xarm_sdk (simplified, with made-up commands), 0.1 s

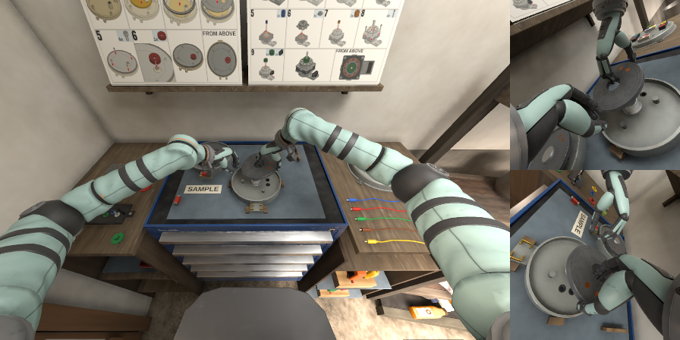R 516 -52 109, -1 -13 -99, 41 90 -13, 43, tips 13 11 104, 18 66 105, 4 67 105. L 506 77 111, 6 -29 -96, -83 51 -21, 12, tips 13 -27 105, 18 -51 105, 3 -52 105. Base. Head 0 45. Camera 88 0 542, 69 0 -73, 0 -100 0
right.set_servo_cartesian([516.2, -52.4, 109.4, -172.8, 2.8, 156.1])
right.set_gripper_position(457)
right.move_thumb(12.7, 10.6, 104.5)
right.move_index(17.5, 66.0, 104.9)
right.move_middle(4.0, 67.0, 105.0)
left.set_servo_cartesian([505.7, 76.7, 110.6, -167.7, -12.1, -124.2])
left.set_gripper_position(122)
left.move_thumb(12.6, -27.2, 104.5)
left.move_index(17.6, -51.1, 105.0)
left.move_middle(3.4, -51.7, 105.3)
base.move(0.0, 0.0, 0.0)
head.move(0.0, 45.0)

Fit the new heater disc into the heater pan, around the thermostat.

right.set_servo_cartesian([508.9, -45.5, 107.4, -171.7, 2.0, 165.1])
right.set_gripper_position(299)
right.move_thumb(14.3, 32.6, 100.5)
right.move_index(17.5, 51.1, 102.1)
right.move_middle(3.6, 58.9, 103.1)
left.set_servo_cartesian([506.0, 67.9, 108.8, -168.8, -16.3, -119.1])
left.set_gripper_position(123)
left.move_thumb(12.5, -27.2, 104.1)
left.move_index(17.6, -51.3, 105.1)
left.move_middle(3.5, -51.7, 104.7)
base.move(0.1, 0.2, 0.0)
